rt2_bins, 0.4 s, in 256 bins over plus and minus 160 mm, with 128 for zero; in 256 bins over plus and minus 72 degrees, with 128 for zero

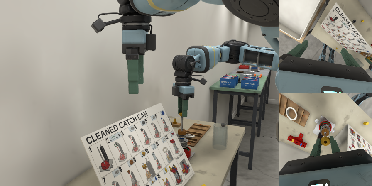R 453 -117 203, 0 0 -100, -71 71 0, 29. L 402 356 411, 0 0 -100, 40 -92 0, 110. Base. Camera 111 859 515, 48 -85 -21, -87 -49 -2

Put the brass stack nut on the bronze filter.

0 128 128 113 128 128 128 204 128 128 128 128 128 128 0 128 128 128
